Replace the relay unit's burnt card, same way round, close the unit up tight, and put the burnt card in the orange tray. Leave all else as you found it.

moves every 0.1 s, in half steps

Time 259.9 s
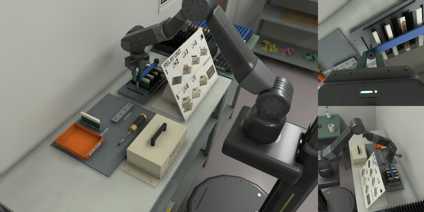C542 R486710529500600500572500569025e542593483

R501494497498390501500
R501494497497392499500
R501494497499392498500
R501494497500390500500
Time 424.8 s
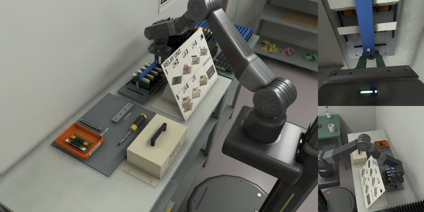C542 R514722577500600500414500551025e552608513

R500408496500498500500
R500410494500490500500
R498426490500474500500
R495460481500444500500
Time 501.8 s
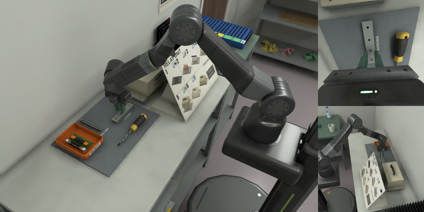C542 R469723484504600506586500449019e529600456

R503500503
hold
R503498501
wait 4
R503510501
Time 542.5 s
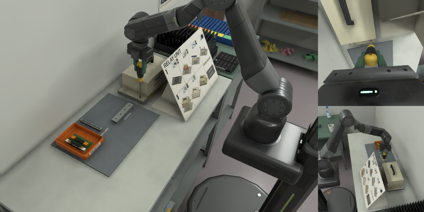C542 R490687512500600500581500441031e554577470

R504502499502610499500
R504502499500610500500
R504502500500608500500
R502502499500600500500
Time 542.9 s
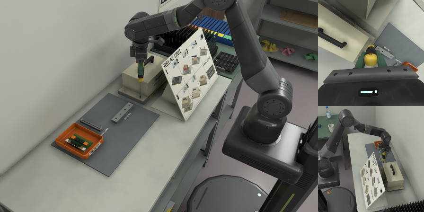C542 R490687512500600500505500400031e554577470

R502496499500558500500
R502492499500504500500
R502490499500450500500
R502494499500414500500
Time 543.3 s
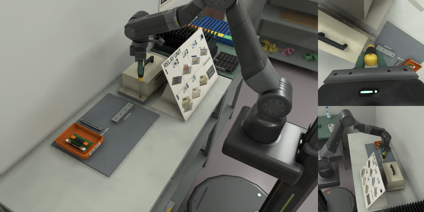C542 R490686512500600500506500400031e555577470

R500496500500398500500
R500498500500396500500
R502498499498396501500
R501498497498394501500
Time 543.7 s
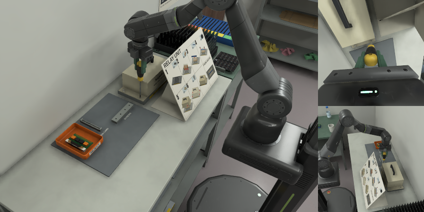C542 R490686512500600500580500440031e555577470

R501498497498394501500
R501498497500396500500
R502498499500396500500
R502498499500394500500
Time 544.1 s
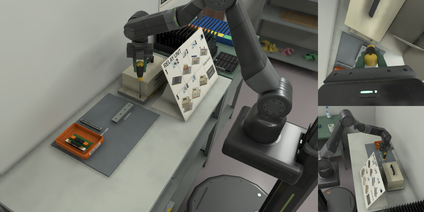C542 R490686512500600500599500514031e554577470

R502498499498394501500
R501498497498394501500
R502498499500396500500
R504498499500396500500
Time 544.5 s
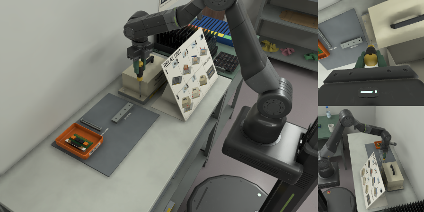C542 R490686512501600500561500580031e554577470

R504498499500394500500
R504498499501394502500
R503498497498394501500
R502498499500394500500
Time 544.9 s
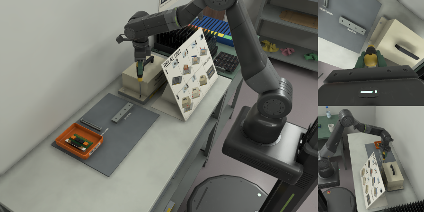C542 R490686512500600500496500600031e555577469

R502500499500396500500
R504498499500396500500
R504498499500394500500
R503498501498394501500
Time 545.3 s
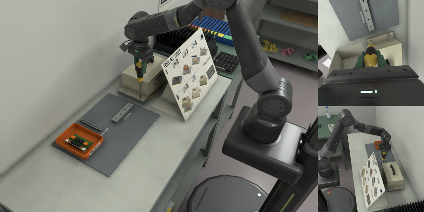C542 R490686512500600500420500560031e555577469

R503498501498394501500
R503498501501402502500
R502500499501438502500
R502504499
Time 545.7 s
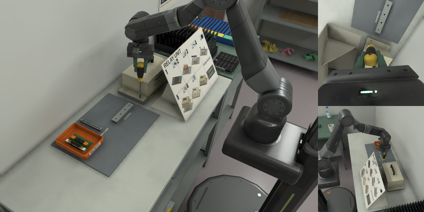C542 R490687512500600500400500508031e555576469

R502506499
R502504499500500500500
R502502499
hold
hold
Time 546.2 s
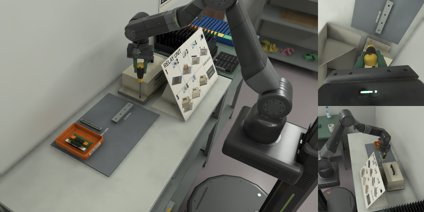C542 R490687512500600500400500507031e554577470

R502502499500544500500
R502502499500588500500
R502502499502608499500
R501502497502610499500
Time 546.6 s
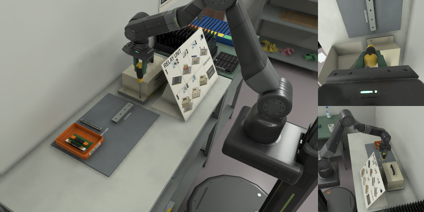C542 R490687512500600500417500555031e554577470

R502502499500608500500
R502502499500608500500
R500502500500608500500
R500502500500608500500
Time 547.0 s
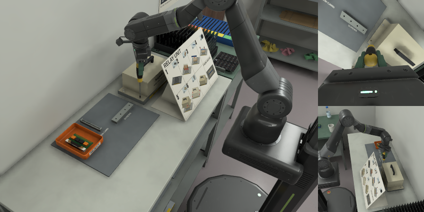C542 R490687512500600500491500600031e554577470

R500502500500610500500
R502502499500610500500
R502502499502608499500
R502502499500608500500
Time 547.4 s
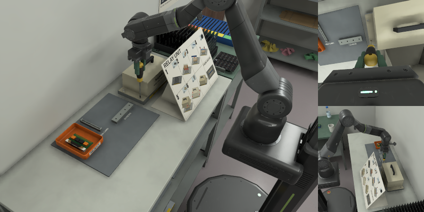C542 R490687512500600500565500576031e554577470

R503502501500608500500
R503502501500608500500
R503502501500610500500
R503502501502610499500
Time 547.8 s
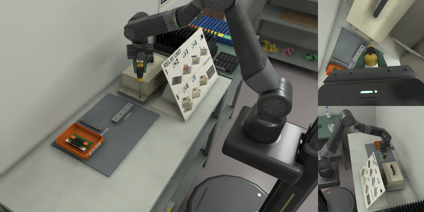C542 R490687512500600500600500507031e554577470

R503502501502608499500
R503502501502608499500
R504502500501610502500
R504502500503610501500
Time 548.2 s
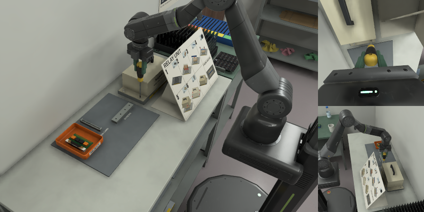C542 R490687512500600500574500433031e554577470

R502502499502608499500
R502502499502608499500
R504502499500608500500
R504502500501600502500
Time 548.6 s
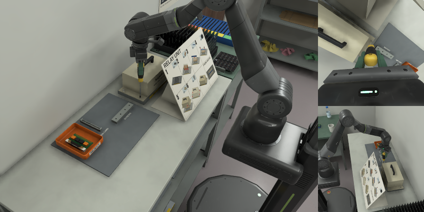C542 R490687512500600500505500400031e554577470

R502496499500558500500
R502492499500504500500
R502490499500450500500
R502492499501414502500
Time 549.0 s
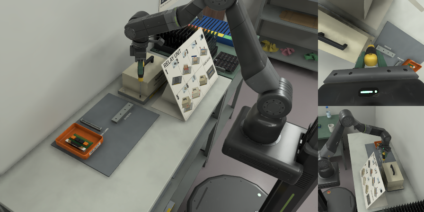C542 R490686512500600500515500401031e555577470

R500496500500398500500
R500498500500396500500
R500500500500396500500
R502498499498396501500
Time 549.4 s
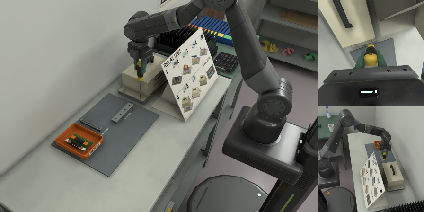C542 R490686512500600500580500440031e555577470

R501498497498394501500
R501498497500394500500
R501498497500396500500
R502498499500396500500
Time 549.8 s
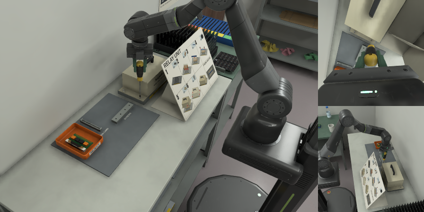C542 R490686512500600500600500504031e554577470

R502498499500394500500
R504498499500394500500
R503498497500394500500
R501498497500394500500
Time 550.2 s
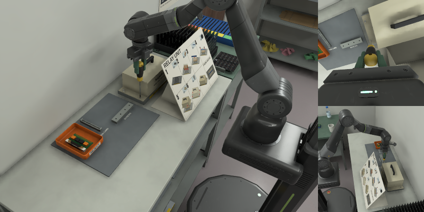C542 R490686512500600500560500580031e555577469

R502498499498396501500
R504498499498396501500
R504498499500394500500
R502498499500394500500
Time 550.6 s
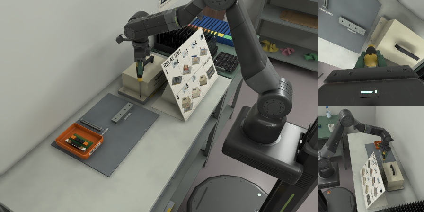C542 R490686512500600500486500599031e555577469

R502498499500394500500
R504500500500396500500
R504498499500396500500
R502498499501394502500
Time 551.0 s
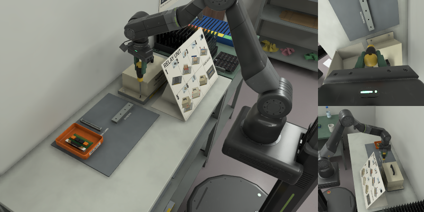C542 R490686512500600500420500560031e555577469

R502498499499394503500
R504498500500402500500
R503500501500438500500
R502504499
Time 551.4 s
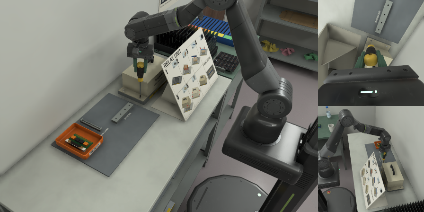C542 R490687512500600500400500508031e555577469

R502506499
R502504499500500500500
R502502499
R502502499
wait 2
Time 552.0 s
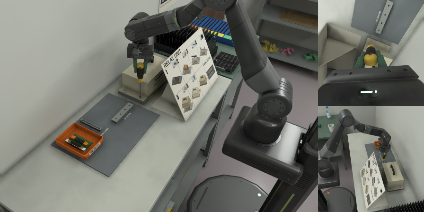C542 R490687512500600500400500507031e554577470

R502502499500544500500
R502502499500588500500
R502502499502606499500
R502502499502608499500
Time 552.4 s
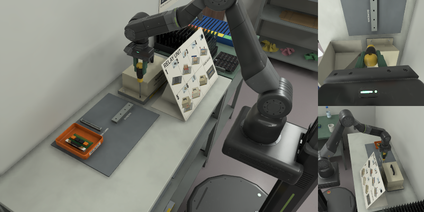C542 R490687512500600500416500555031e554577470

R502502499500610500500
R502502499500610500500
R500502500502608499500
R500502500502608499500
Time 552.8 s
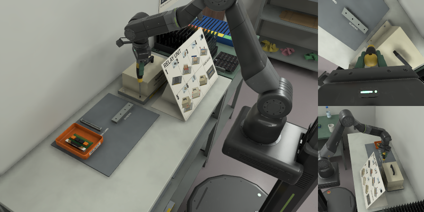C542 R490687512500600500481500598031e554577470

R500502500500608500500
R502502499500608500500
R502502499500610500500
R502502499500610500500
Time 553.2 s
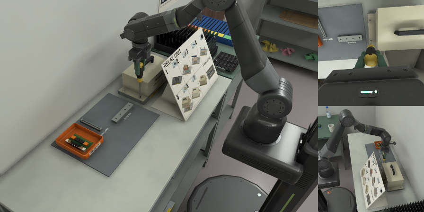C542 R490687512500600500557500582031e554577470

R503502501500608500500
R503502501500608500500
R503502501502610499500
R502502499502610499500
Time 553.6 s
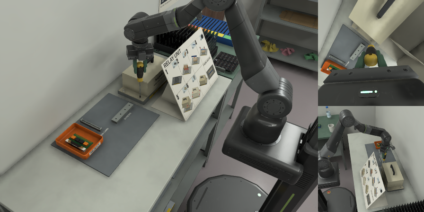C542 R490687512500600500599500516031e554578470

R502502499502608499500
R503502501501608502500
R503502501501608502500
R503502501500608500500
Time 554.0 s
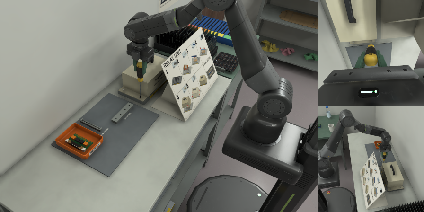C542 R490687512500600500581500441031e554577470

R502502499502608499500
R504502499503610501500
R504502499503610501500
R504502500500600500500
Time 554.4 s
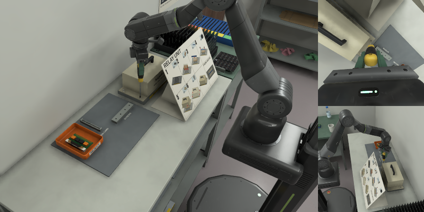C542 R490688512500600500514500401031e554577470

R502496499500556500500
R502492499500504500500
R502490499500452500500
R502494499501414502500
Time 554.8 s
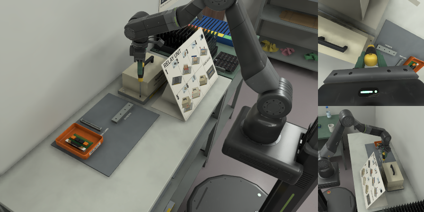C542 R490687512500600500498500400031e555577470

R500496500501398502500
R500498500500396500500
R500498500500396500500
R502498499500394500500
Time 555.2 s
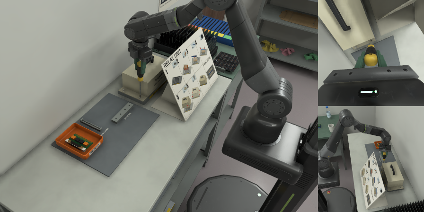C542 R490687512500600500573500432031e555577470

R501498497500394500500
R501498497498396501500
R501498497498396501500
R502498499500394500500
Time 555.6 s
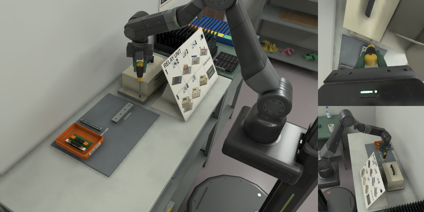C542 R490686512500600499600500504031e555577470

R502498499500394500500
R502498499500394500500
R504498499500396500500
R503498497500396500500
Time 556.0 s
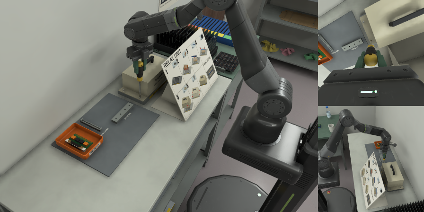C542 R490686512500600500568500573031e554577470

R501498497500394500500
R502498499500394500500
R504498499500394500500
R504498499500394500500
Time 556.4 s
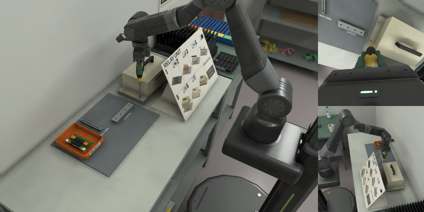C542 R490686512500600500496500600031e554577469

R504498499500396500500
R502498499500396500500
R503498501498394501500
R503498501498394501500
